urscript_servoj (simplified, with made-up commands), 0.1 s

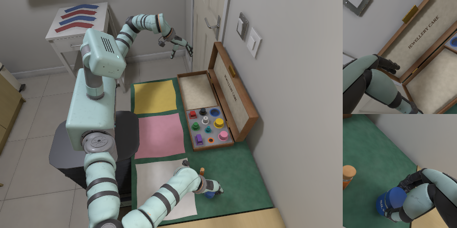R joints 98 105 -96 127 -141 57 -122, 504 -370 49, 0 0 -100, 99 -17 0, 38, tips 13 15 105, 18 65 105, 3 65 105. L joints 93 88 -38 123 122 -113 96, 494 247 263, 0 0 -100, -100 0 0, 81, tips 13 10 103, 18 -89 104, 3 -90 105. Torso joints 128. Base. Camera 374 -582 883, 3 60 -80, 99 -13 -7
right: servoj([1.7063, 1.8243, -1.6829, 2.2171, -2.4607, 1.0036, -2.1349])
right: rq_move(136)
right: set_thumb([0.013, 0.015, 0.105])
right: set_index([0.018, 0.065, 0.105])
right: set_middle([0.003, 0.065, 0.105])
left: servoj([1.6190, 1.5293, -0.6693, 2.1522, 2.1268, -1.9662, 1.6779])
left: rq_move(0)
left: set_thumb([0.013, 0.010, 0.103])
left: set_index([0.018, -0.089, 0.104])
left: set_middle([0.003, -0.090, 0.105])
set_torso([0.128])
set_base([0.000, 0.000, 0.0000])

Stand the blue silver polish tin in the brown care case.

right: servoj([1.7557, 1.8594, -1.6372, 2.2234, -2.3686, 1.0636, -2.2384])
right: rq_move(182)
right: set_thumb([0.014, 0.028, 0.102])
right: set_index([0.017, 0.056, 0.104])
right: set_middle([0.003, 0.059, 0.104])
